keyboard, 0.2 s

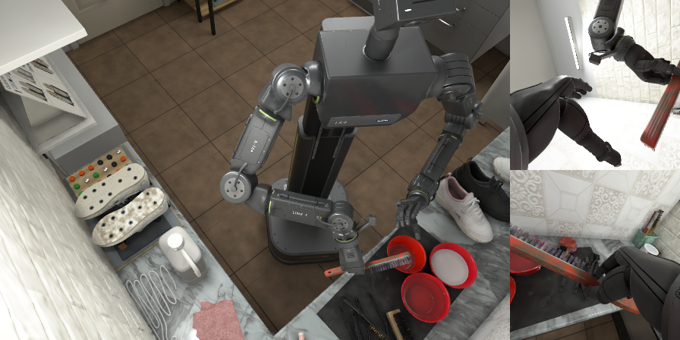R 314 1062 271, 37 93 3, 4 2 -100, 2, tips 13 29 105, 13 49 105, 5 38 53, -9 36 47, -18 35 43. L 436 966 343, -12 4 -99, 69 72 -5, 81, tips 12 19 99, 17 -97 100, 4 -100 99, -10 -99 97, -24 -96 80. Base. Camera 1271, 0 87 49, 100 0 0

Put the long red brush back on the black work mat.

R> a1 f15 s1 k2 q6 j5 x2 L> d12 r3 s1 i2 e2 l6 thumb 0 2 0 index 0 -5 -2 middle -1 -4 -1
